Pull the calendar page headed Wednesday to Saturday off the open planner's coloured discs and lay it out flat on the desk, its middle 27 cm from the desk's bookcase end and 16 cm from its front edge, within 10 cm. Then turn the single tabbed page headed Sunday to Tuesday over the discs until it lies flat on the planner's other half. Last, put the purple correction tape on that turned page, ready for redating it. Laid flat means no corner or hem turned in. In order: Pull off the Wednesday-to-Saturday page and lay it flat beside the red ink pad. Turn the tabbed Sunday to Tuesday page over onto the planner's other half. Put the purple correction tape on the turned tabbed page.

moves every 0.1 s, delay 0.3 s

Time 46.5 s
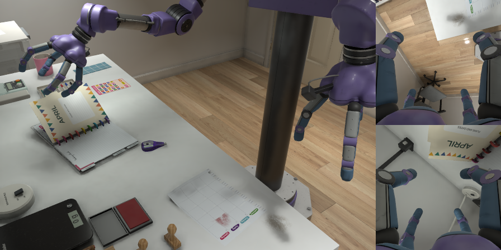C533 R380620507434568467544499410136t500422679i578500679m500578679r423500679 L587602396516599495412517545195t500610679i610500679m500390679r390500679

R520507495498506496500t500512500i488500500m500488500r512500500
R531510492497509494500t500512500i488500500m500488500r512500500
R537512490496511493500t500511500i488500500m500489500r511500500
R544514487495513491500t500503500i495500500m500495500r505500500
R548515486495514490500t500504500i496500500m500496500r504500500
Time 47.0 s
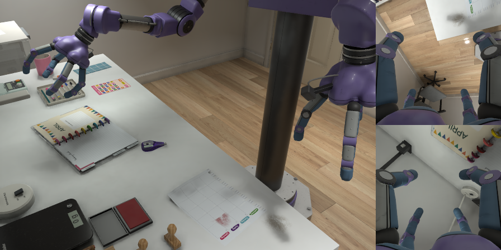C533 R387622505436570470537494407116t500432679i568500679m500568679r432500679 L587602396516599495412517545195t500610679i610500679m500390679r390500679

R549516486495515490500t500504499i496500499m500495499r505500499
R550517487495515490500t500508498i489500498m500489498r511500498
R550516487495515489500t500501500i499500500m501500500r500500501
R549515486495515489500t500498501i503500501m500503501r497500501
R549516486495515489500m500505501
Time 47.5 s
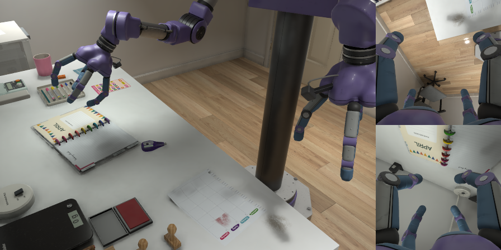C533 R409630500441577477514482403101t500440678i561500678m500560678r440500678 L587602396516599495412517545195t500610679i610500679m500390679r390500679

R550517486495515490500
R550516486495515490500
R549517486495515489500
R546521487495514490500
R541526489496512491500
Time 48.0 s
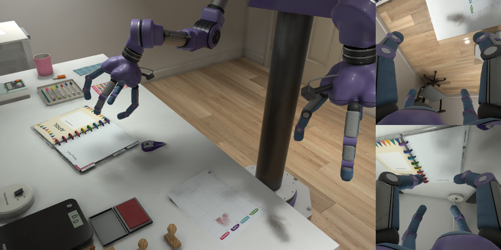C533 R438639493451586485481472406102t500439679i561500679m500561679r439500679 L587602396516599495412517545195t500610679i610500679m500390679r390500679

R530531492497509494500
R517533496498505496500
R507530499
R502521499
R501511500
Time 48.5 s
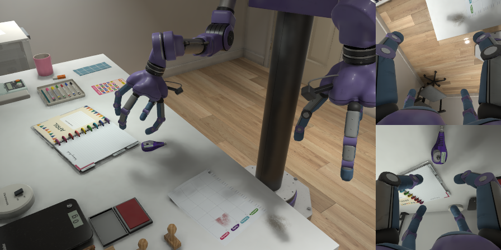C533 R456653488460591487459470414102t500439679i561500679m500561679r439500679 L587602396516599495412517545195t500610679i610500679m500390679r390500679

R500504500
hold
hold
hold
R500506502i499500500
